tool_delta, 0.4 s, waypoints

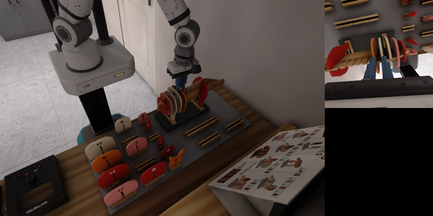R 87 495 564, 0 100 -1, -89 -1 -46, 12. Base. Camera 1495, 2 74 67, 100 -3 0

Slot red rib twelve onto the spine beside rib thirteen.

R555627500500499557500 B500500500
